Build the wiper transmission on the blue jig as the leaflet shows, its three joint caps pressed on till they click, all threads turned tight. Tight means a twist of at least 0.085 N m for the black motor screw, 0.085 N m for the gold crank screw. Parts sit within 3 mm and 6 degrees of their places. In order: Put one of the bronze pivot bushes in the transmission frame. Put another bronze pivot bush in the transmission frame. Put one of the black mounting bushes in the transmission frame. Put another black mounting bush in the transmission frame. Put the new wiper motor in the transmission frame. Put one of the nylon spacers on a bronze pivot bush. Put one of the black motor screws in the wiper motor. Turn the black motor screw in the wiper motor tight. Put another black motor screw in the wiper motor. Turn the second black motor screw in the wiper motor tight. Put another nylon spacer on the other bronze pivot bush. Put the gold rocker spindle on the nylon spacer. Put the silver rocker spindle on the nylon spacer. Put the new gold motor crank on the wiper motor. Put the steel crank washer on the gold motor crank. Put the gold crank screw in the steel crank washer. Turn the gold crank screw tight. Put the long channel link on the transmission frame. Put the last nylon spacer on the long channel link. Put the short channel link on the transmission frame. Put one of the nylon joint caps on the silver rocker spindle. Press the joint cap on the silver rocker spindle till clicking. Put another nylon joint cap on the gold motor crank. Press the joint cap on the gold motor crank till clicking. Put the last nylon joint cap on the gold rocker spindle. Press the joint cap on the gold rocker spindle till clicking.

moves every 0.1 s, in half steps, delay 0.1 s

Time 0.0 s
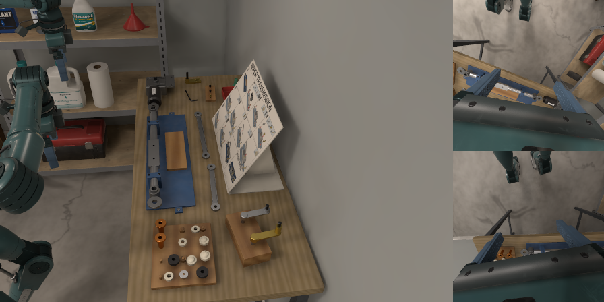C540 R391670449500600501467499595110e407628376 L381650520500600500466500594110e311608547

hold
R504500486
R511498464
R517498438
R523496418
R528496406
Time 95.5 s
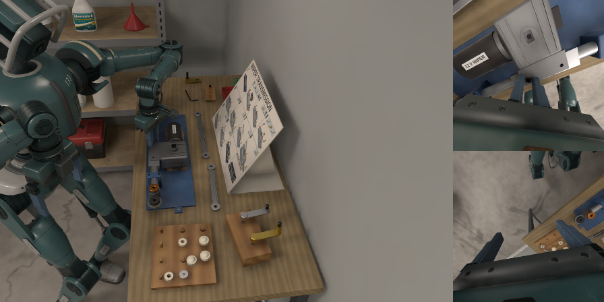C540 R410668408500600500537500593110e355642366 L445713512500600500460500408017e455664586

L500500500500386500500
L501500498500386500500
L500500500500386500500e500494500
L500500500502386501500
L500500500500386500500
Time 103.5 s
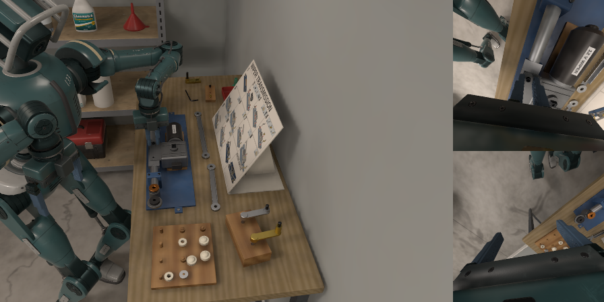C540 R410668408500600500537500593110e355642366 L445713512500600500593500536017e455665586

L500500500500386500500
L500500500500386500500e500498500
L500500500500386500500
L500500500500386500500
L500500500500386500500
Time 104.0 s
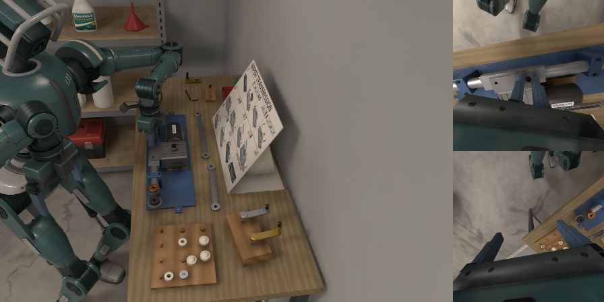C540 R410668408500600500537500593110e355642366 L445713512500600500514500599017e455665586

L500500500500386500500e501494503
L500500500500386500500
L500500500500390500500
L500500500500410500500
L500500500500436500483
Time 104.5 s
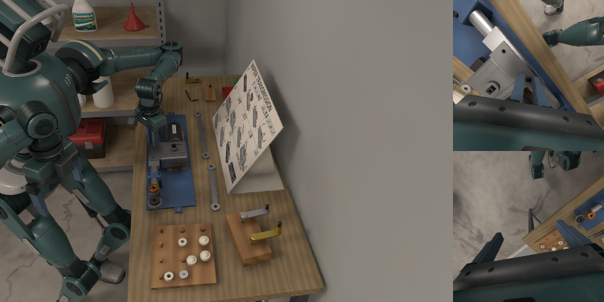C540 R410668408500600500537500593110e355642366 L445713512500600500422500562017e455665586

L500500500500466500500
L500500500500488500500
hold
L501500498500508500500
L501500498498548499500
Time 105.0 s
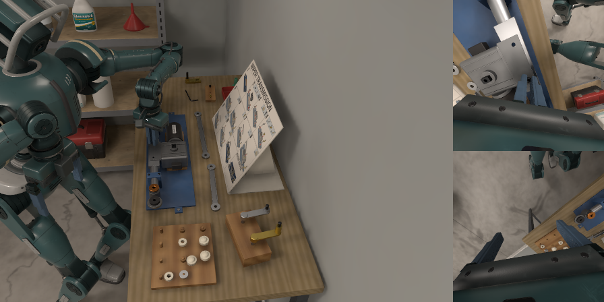C540 R410668408500600500537500593110e355642366 L445713512499600500410499544008e455666586

L500500500498590499500
L502500501500610500500
L503500499500614500500e500496500
L501500498500614500500
L501500498500614500500
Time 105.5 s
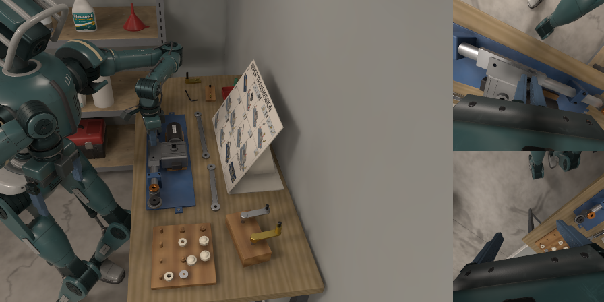C540 R410668408500600500537500593110e355642366 L445713512499600500476500597008e455666586

L501500498500614500500
L501500498500614500500e501496498
L501500498500614500500
L501500498500614500500
L501500498500614500500
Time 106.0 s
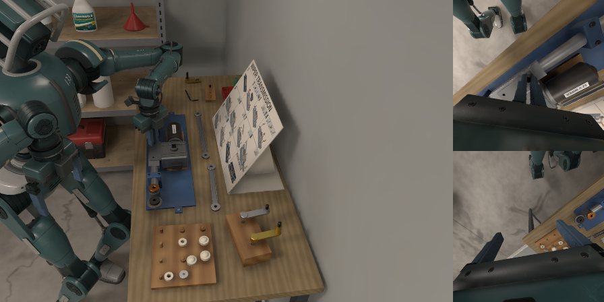C540 R410668408500600500537500593110e355642366 L445713512500600500566500575008e455665586

L501500498500614500500e501496503
L501500498499614502500
L501500498499614502500
L501500498498614499500
L501500498498612499500e500496500
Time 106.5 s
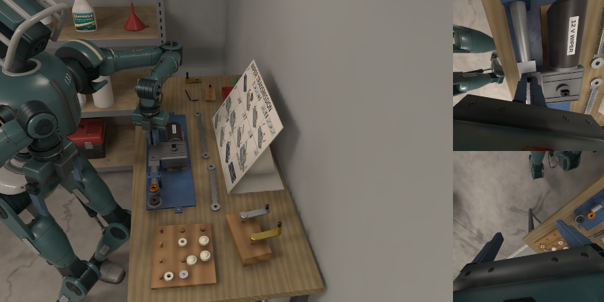C540 R410668408500600500537500593110e354642366 L445713512499600500598501479008e455665586

L501500498500612500500
L501500498500614500500
L501500498500614500500
L501500498500614500500e501496503
L501500498499614502500
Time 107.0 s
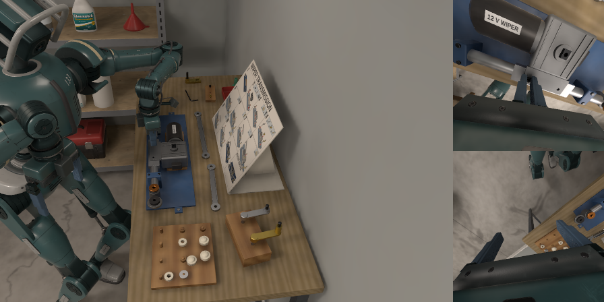C540 R410668408500600500537500593110e355642366 L445714512500600500519500402008e455665586

L501500498499614502500
L501500498498614499500
L501500498498614499500e500496500
L500500500500614500500
L500500500500610500500
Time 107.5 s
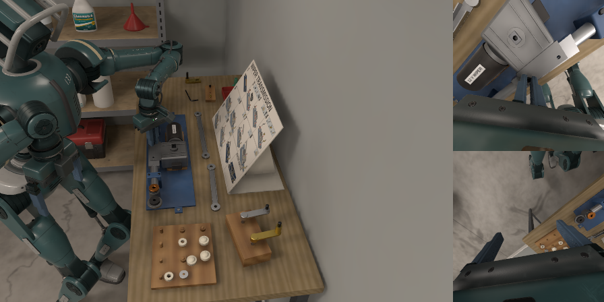C540 R410668408500600500537500593110e355642366 L445714512500600500423500437008e455664586

L500500500499590502500
L500500500499566502500
L501500498500534500500
L501500498500512500500
hold
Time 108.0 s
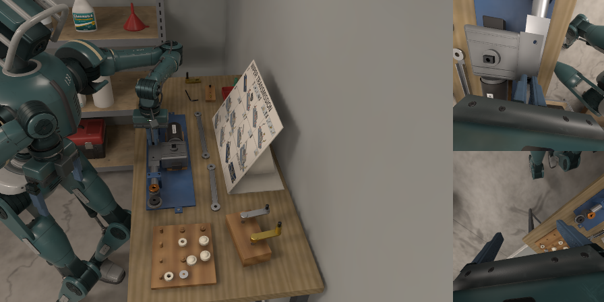C540 R410668408500600500537500593110e355642366 L445714512499600500400499493008e455665586

hold
L500500500498498499510
L500500500498498499509
hold
hold
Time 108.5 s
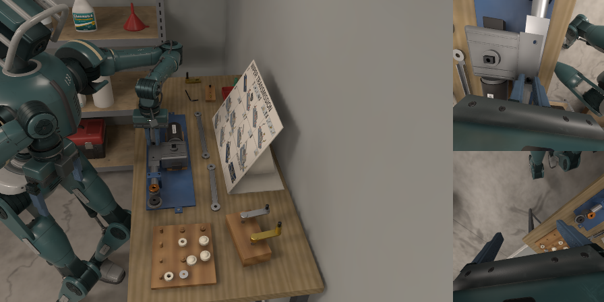C540 R410668408500600500537500593110e355642366 L445714512500600500400500493017e455665586

L500500500500492500500
L500500500500452500500e500494496
L500500500500410500500
L500500500500390500500
L502500501500386500500
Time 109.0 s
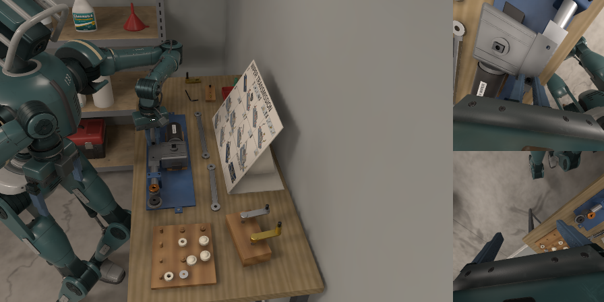C540 R410668408500600500537500593110e355642366 L445714512500600499413500450017e455664586

L500500500500386500500
L500500500500386500500e501496503
L500500500500386500500
L500500500500386500500
L500500500500386500500
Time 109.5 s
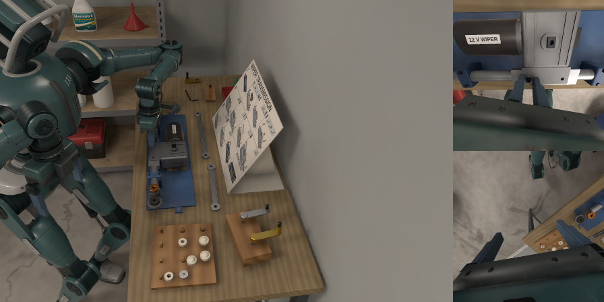C540 R410668408500600500537500593110e355642366 L445714512500600500502500400017e455664586

L500500500500386500500
L500500500500386500500
L500500500500386500500e500498500
L500500500500386500500
L500500500500386500500
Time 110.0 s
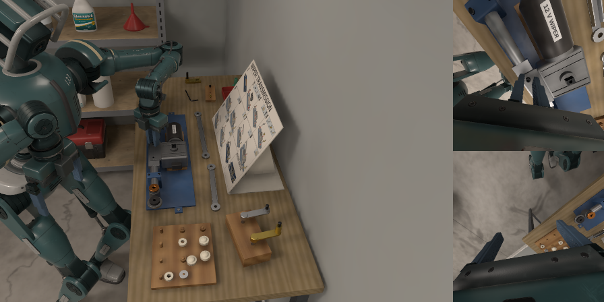C540 R410668408500600500537500593110e355642366 L445713512500600500588500453017e455665586

L500500500500386500500
L500500500500386500500e501496503
L500500500500386500500
L500500500500386500500
L500500500499388502500
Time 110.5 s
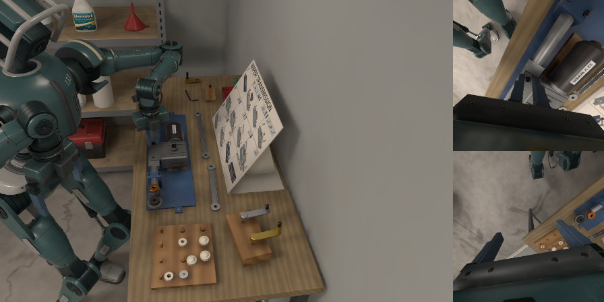C540 R410668408500600500537500593110e355642366 L445713512500600500583500555017e455665586

L500500500500386500500
L500500500500386500500
L500500500500386500500e500496500
L500500500500386500500
L500500500500386500500
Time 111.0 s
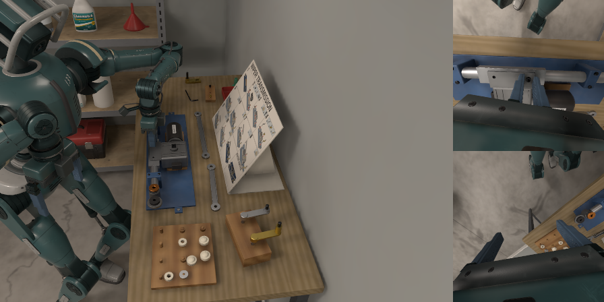C540 R410668408500600500537500593110e355642366 L445714512500600500492500600017e455666586

L500500500500386500500
L500500500500390500500
L500500500500410500500
L500500500500436500483
L500500500500464500500
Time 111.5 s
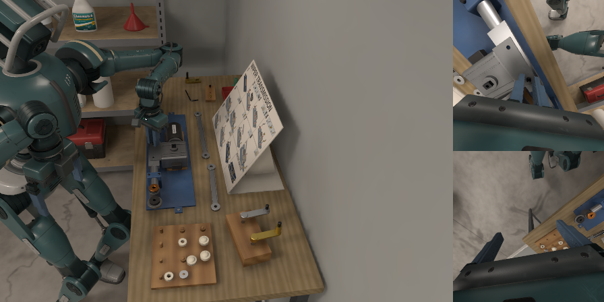C540 R410668408500600500537500593110e355642366 L445714512499600500418500557017e455666586

hold
hold
L501500498500508500500
L501500498500546500500e501494498
L501500498500586500500
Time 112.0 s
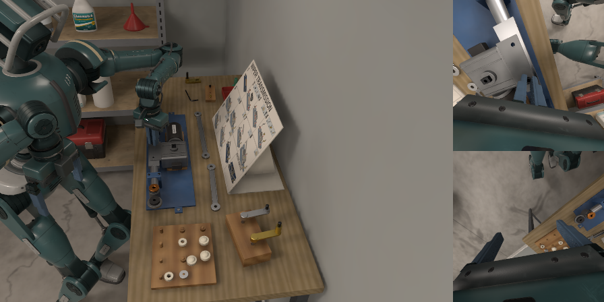C540 R410668408500600500537500593110e355642366 L445714512499600500413499549009e455667586

L501500498498604499500
L501500498498608499500
L501500498500608500500e502492501
L500500500500608500500
L500500500500608500500
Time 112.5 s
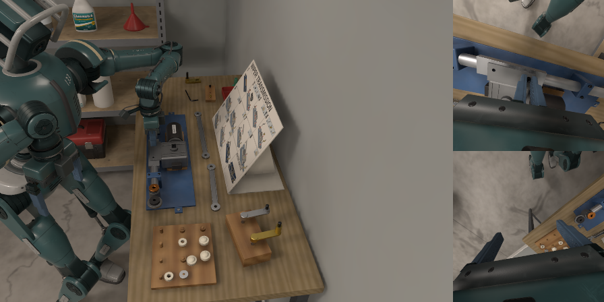C540 R410668408500600500537500593110e355642366 L445714512500600500481500598009e455665586

L500500500500608500500
L500500500500608500500
L500500500500608500500
L500500500500608500500e500494500
L500500500500606500500
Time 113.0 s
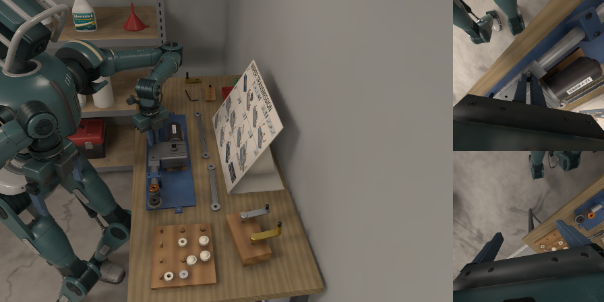C540 R410668408500600500537500593110e355642366 L445714512500600500580500561009e455666586

L500500500500606500500
L500500500500608500500
L500498500500608500500
L502498501500608500500
L502498501500608500500e500492500
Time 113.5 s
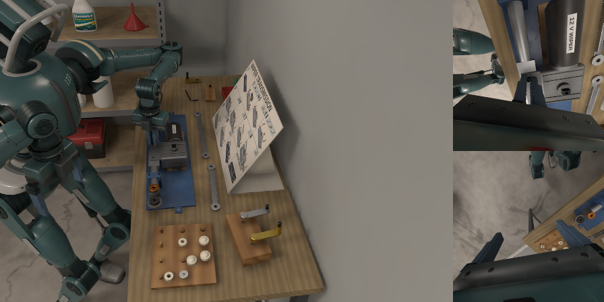C540 R410668408500600500537500593110e355642366 L445714512500600500597500475009e455665586

L502498501500608500500
L502498501500606500500
L502498501500606500500
L501498498500608500500
L500498500500608500500e501492498
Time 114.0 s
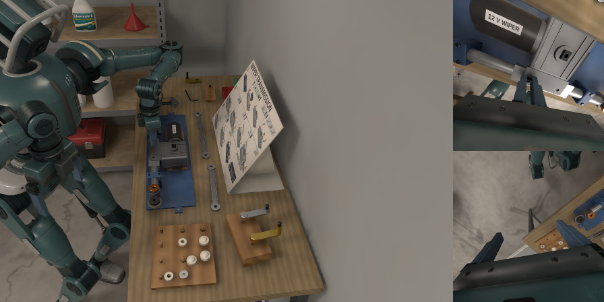C540 R410668408500600500537500593110e355642366 L445714512499600500521500402009e455665586

L500500500498608499500
L500500500498606499500
L500500500500588500500
L500500500500562500500
L499500502500532500500
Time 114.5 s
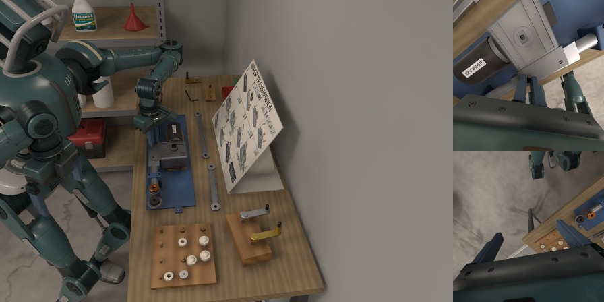C540 R410668408500600500537500593110e355642366 L445714512500600500436499423009e455664586

L499500502500512500500
hold
hold
L500500500502498501510
L500500500502498501508
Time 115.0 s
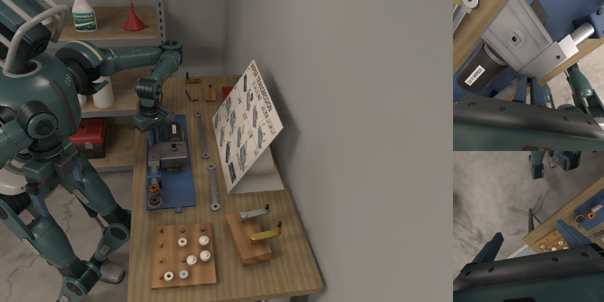C540 R410668408500600500537500593110e355642366 L445714512500600499429499429009e455665586

L500500500500500500500
hold
hold
L500496500500494500500
L500494500500488500500
L500492500500484500500
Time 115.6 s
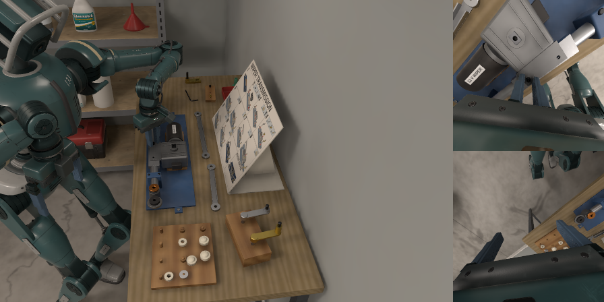C540 R410668408500600500537500593110e355642366 L445713512499600500431499428017e455665586

L500492500500482500500
L500494500500484500500
L499496502500490500500
hold
L500500500500498500500
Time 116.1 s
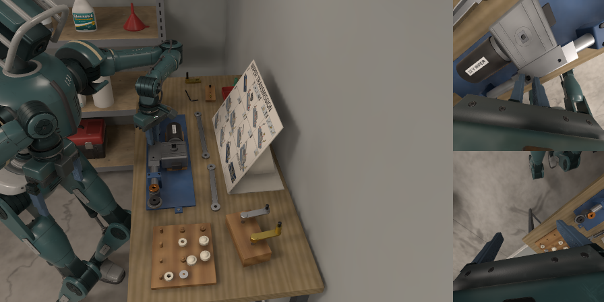C540 R410668408500600500537500593110e355642366 L445712512499600500441499419017e455664586

L500500500500498500483
hold
hold
hold
L500502500
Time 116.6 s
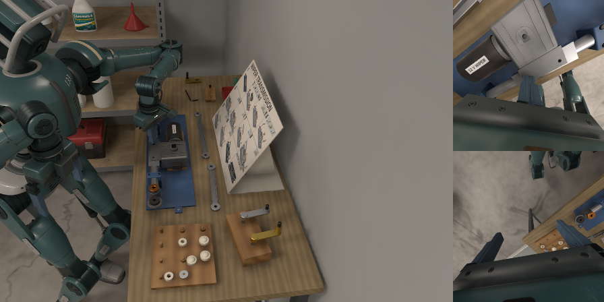C540 R410668408500600500537500593110e355642366 L445711512499600500442499418000e455664586

L500510500
L500518500
L500522500
L500528500502504501500
L500530500502516501500
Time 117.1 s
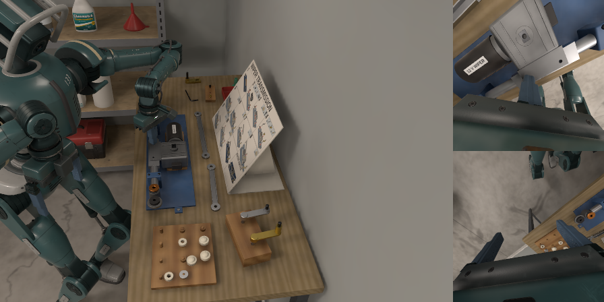C540 R410668408500600500537500593110e355642366 L445713512500600499442500418000e455664587

L500532500501530503500
L500532500501538503500e499504502
L500532500501538503500e499504502
L500532500502538501500
L500532500502536501500
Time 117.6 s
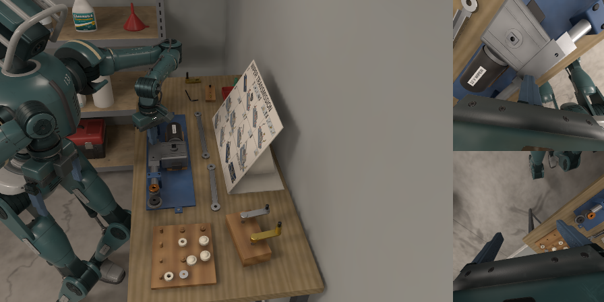C540 R410668408500600500537500593110e355642366 L445713512500600500424500435000e455663586

L501532503501524503500
hold
L501532503
hold
L501532503502504501500
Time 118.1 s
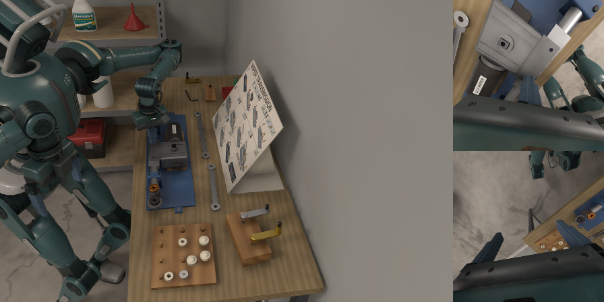C540 R410668408500600500537500593110e355642366 L445713512500600499414500449000e455663586

L501532503502516501500
L502532501502530501500
L502532501501538503500
L501532503501540503500
L501532503502540501500
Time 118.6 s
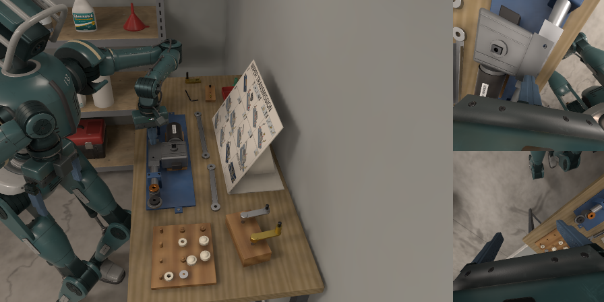C540 R410668408500600500537500593110e355642366 L445713511500600499405500469000e455664586

L502532504502536501500
L502532504502522501500
hold
hold
L502522504
L502512504501502503500
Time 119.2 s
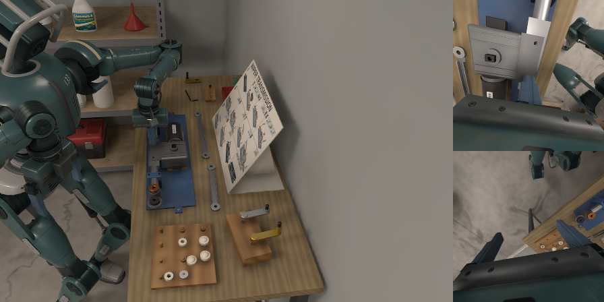C540 R410668408500600500537500593110e355642366 L445713511500600500401500489000e455664586

L502502504
L502494504500500500517
L501492503
hold
hold
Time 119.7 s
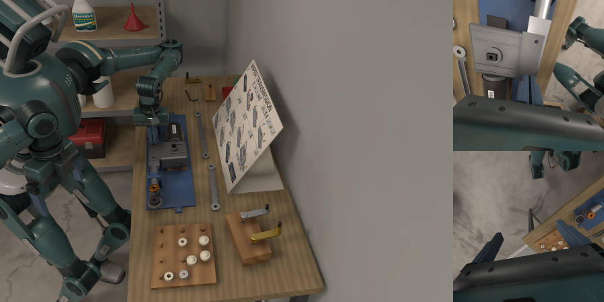C540 R410668408500600500537500593110e355642366 L445712512499600500401499489006e455663586

hold
hold
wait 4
L501502498
hold
L500502500
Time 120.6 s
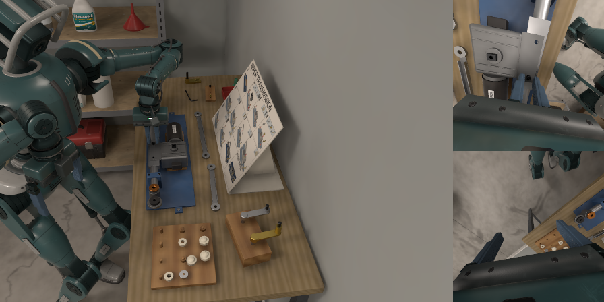C540 R410668408500600500537500593110e355642366 L445712512499600500401499489017e455663586

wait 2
L502484508500488500500
L506466520500474500503
L518464547501460498500
L529474575502448501500
L535484592500442500500
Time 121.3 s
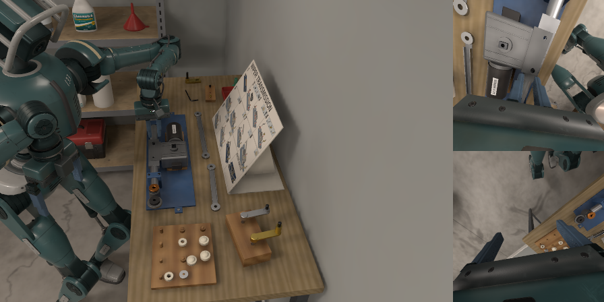C540 R410668408500600500537500593110e355642366 L447706517500600500404500472020e452661591

L536492600500442500500
L538496601500446500500
L539498600502448501500
L539500600502448501500
L539502600503448499500
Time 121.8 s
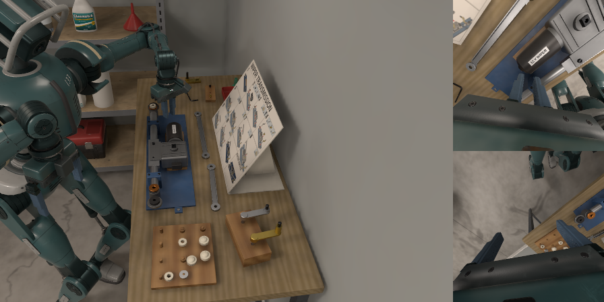C540 R410668408500600500537500593110e355642366 L457703544499600500432499427020e430659613

L541504601501450498500
L539504600501452498500
L539504600500452500500
L539504600500452500500
L541506601503450499500e472502511
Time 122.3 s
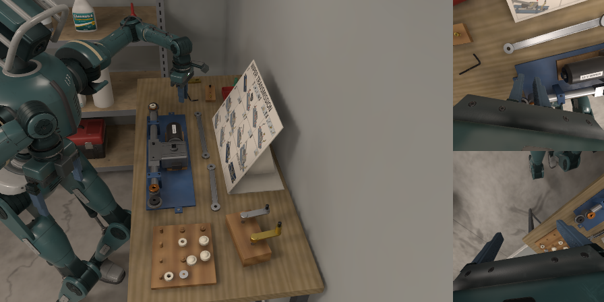C540 R410668408500600500537500593110e355642366 L468704572499600500473500404020e412657622

L541506601503450499500e484504507
L539506600501450498500e489502503
L539508600501450498500
L541512601500448500500
L542512599500448500500
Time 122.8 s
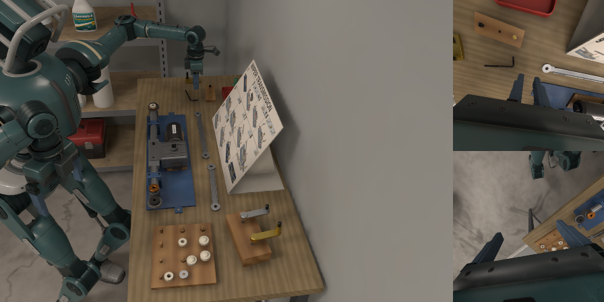C540 R410668408500600500537500593110e355642366 L478706600499600501520501402020e407657623

L540516598503446499500
L540522595503444499500
L537532584501444498500
L530540568501446498500
L520540543503460499500
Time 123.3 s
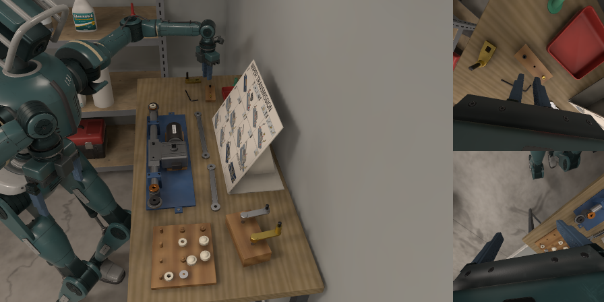C540 R410668408500600500537500593110e355642366 L488712626499600501566501425020e414657621

L510536518503476499500
L503522502501488498500
L501508498
hold
L501500498
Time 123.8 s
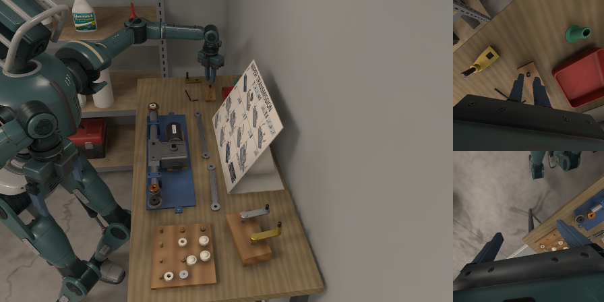C540 R410668408500600500537500593110e355642366 L490719632499600502581501441020e417658620

L501502498
L498516499
L498528499
L498530499
L498524499
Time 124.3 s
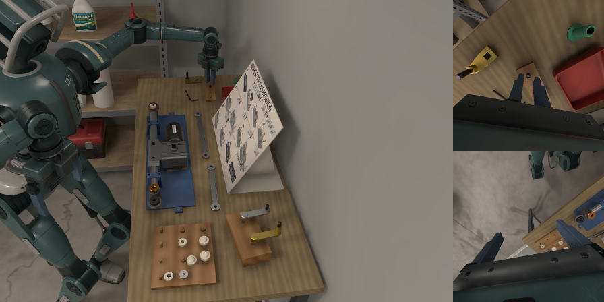C540 R410668408500600500537500593110e355642366 L490722632500600502581501441020e417658620

L500512500
hold
L500500500
L500500500500500500480
hold
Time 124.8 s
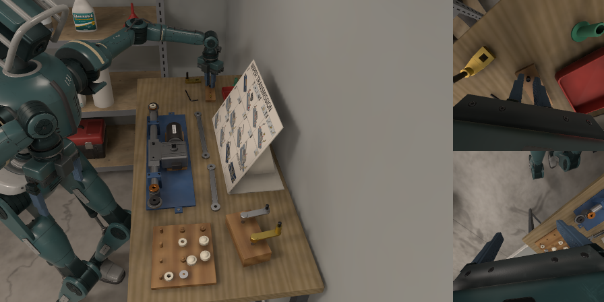C540 R410668408500600500537500593110e355642366 L490725632500600502581501441020e417659620

hold
hold
hold
hold
L500480500
L499460497500498500500
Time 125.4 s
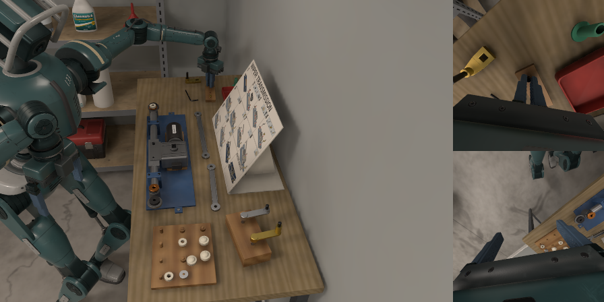C540 R410668408500600500537500593110e355642366 L490725632499600502581501441008e417659620

L493450484500482500500
L488448467500466500500
L479454440499454502500
L472462417499448502500
L469470403499448502500
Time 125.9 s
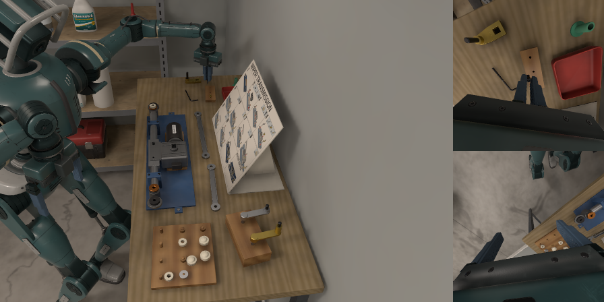C540 R410668408500600500537500593110e355642366 L487712622500600501594501465008e413657621

Re498500499 L466478399499450502500e485504505
L467484397499452502500
L467486397500454500500
L466490396499454502500
L466490396499454502500
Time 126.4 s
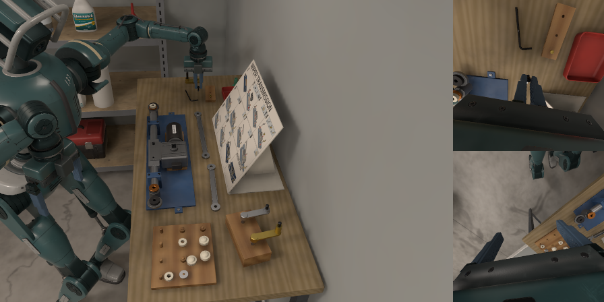C540 R410668408500600500537500593110e355642366 L479706594500600502600500510008e409657623

L466490396499456502500
L466492396499456502500
L467492397500456500500
L468492396500456500500
L468492396497456501500
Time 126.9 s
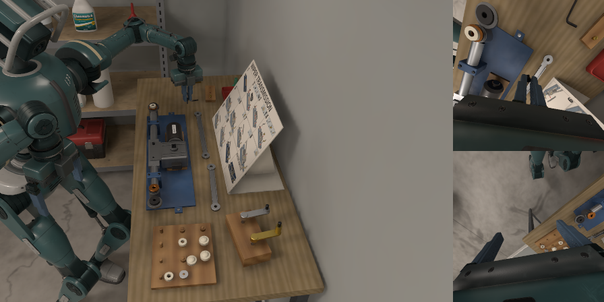C540 R410668408500600500537500593110e355642366 L470704566500600502587499549008e417658620

L466494399497456501500
Re500500500 L466494399500456500500e569500458
L467494397500454500500
L469494398500454500500
L467496397500454500500
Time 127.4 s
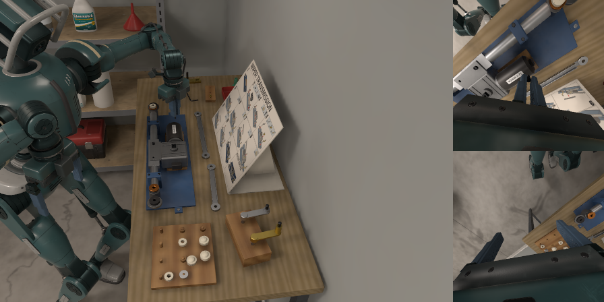C540 R410668408500600500537500593110e355642366 L461702538500600501560500580008e435658609

L469496398498454499500
L469496398498452499500e568494413
L469500398497450501500e564492405
L469504398499448502500e556496398
L471512407500446500500e543498404
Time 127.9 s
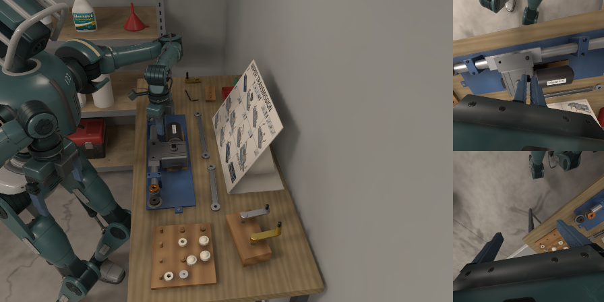C540 R410668408500600500537500593110e355641366 L452702510499600500520500598008e455658586

L475520419498448499500
L483526447498462499500
L491528476497476501500
L499520494497488501500
hold
